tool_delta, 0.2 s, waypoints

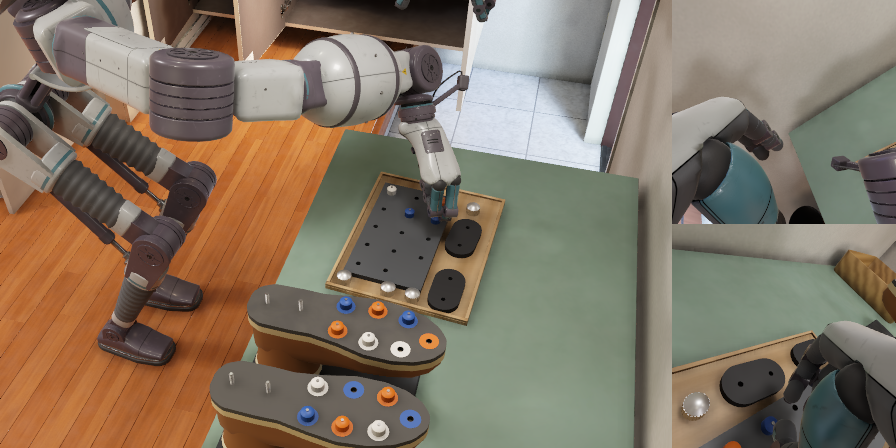R 179 998 1095, 0 100 0, 24 0 -97, 9, tips 24 37 133, 26 79 135, 9 54 92. L 187 706 1304, 0 100 0, -97 0 26, 119, tips 22 14 152, 30 -130 154, 6 -130 154. Base. Camera 1052, 0 69 73, 100 0 0

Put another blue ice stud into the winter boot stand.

R500500506500500500499t500501500i500500500m500500499 L500500500 B500500500
